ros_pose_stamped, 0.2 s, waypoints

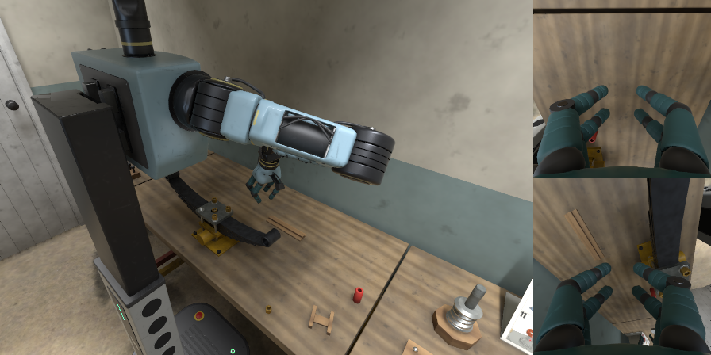R 307 -135 220, 8 23 -97, -94 34 0, 28, tips 19 -22 131, 19 22 131, -19 22 131, -19 -22 131. L 366 426 158, 0 -1 -100, 100 -1 0, 36, tips 19 26 131, 19 -26 131, -19 -26 131, -19 25 131. Base. Camera -245 -627 740, 64 56 -52, 66 -75 2
right_pose: {position: {x: 0.3072, y: -0.1349, z: 0.2197}, orientation: {x: -0.570, y: 0.812, z: 0.073, w: 0.101}}
right_gripper: {position: 0.0281}
right_thumb: {thumb_x: 0.0187, thumb_y: -0.0219, thumb_z: 0.1314}
right_index: {index_x: 0.0186, index_y: 0.0224, index_z: 0.1309}
right_middle: {middle_x: -0.0186, middle_y: 0.0218, middle_z: 0.1310}
right_ring: {ring_x: -0.0186, ring_y: -0.0220, ring_z: 0.1314}
left_pose: {position: {x: 0.3662, y: 0.4262, z: 0.1580}, orientation: {x: 0.710, y: 0.704, z: -0.001, w: 0.004}}
left_gripper: {position: 0.0361}
left_thumb: {thumb_x: 0.0186, thumb_y: 0.0262, thumb_z: 0.1314}
left_index: {index_x: 0.0186, index_y: -0.0261, index_z: 0.1308}
left_middle: {middle_x: -0.0186, middle_y: -0.0256, middle_z: 0.1309}
left_ring: {ring_x: -0.0186, ring_y: 0.0254, ring_z: 0.1306}
base: {forward: 0.0000, left: 0.0000, turn_left: 0.000}

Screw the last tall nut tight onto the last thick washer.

right_pose: {position: {x: 0.3026, y: -0.2049, z: 0.2284}, orientation: {x: -0.612, y: 0.781, z: 0.078, w: 0.097}}
right_gripper: {position: 0.0280}
right_thumb: {thumb_x: 0.0187, thumb_y: -0.0218, thumb_z: 0.1314}
right_index: {index_x: 0.0186, index_y: 0.0225, index_z: 0.1302}
right_middle: {middle_x: -0.0186, middle_y: 0.0219, middle_z: 0.1314}
right_ring: {ring_x: -0.0186, ring_y: -0.0213, ring_z: 0.1308}
left_pose: {position: {x: 0.3660, y: 0.4263, z: 0.1582}, orientation: {x: 0.712, y: 0.702, z: -0.004, w: 0.006}}
left_gripper: {position: 0.0370}
left_thumb: {thumb_x: 0.0186, thumb_y: 0.0261, thumb_z: 0.1314}
left_index: {index_x: 0.0186, index_y: -0.0263, index_z: 0.1306}
left_middle: {middle_x: -0.0186, middle_y: -0.0257, middle_z: 0.1313}
left_ring: {ring_x: -0.0186, ring_y: 0.0250, ring_z: 0.1303}
base: {forward: 0.0006, left: 0.0000, turn_left: 0.000}
